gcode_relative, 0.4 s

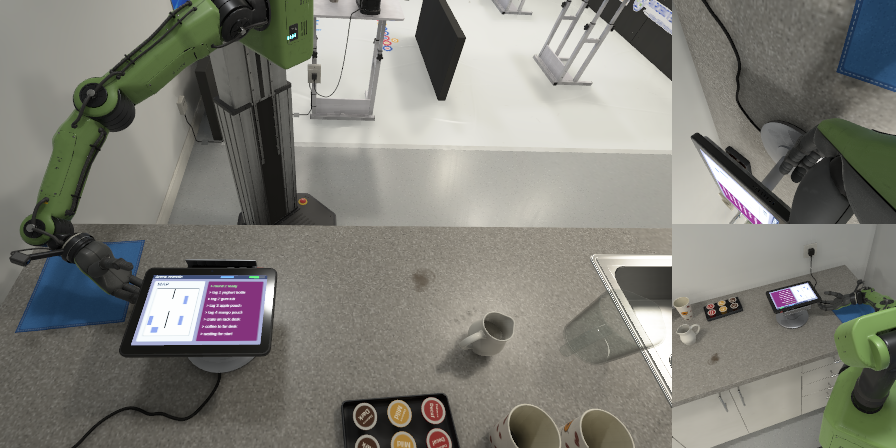R 366 -654 1044, 84 44 34, 39 -4 -92, 62, tips 15 8 124, 21 85 126, 4 85 125, -12 86 121. Camera 849 -652 1674, -39 47 -79, 73 68 5

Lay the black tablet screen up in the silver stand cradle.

G91 G1 X-49.5 Y-30.7 Z-0.4 A-0.1 B0.3 C-3.8 S62.2
